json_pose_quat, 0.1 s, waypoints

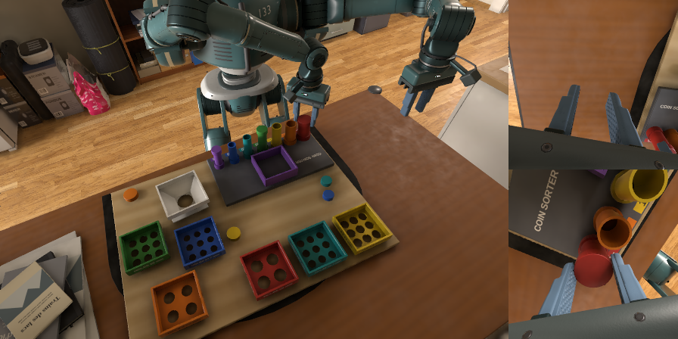R 288 139 100, 0 0 -100, -65 -76 0, 42. L 424 369 196, 1 1 -100, 10 -100 -1, 33. Base. Camera 913 -119 683, -63 9 -77, 21 98 -5
{"right": {"position": [0.288, 0.139, 0.100], "rotation": [0.001, 0.939, -0.344, 0.001], "gripper": 0.042}, "left": {"position": [0.424, 0.369, 0.196], "rotation": [0.003, -0.999, -0.048, -0.003], "gripper": 0.033}, "base": [0.000, 0.000, 0.000]}

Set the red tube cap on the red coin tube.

{"right": {"position": [0.288, 0.139, 0.101], "rotation": [0.002, 0.939, -0.344, -0.002], "gripper": 0.052}, "left": {"position": [0.424, 0.368, 0.196]}, "base": [0.001, 0.000, 0.000]}
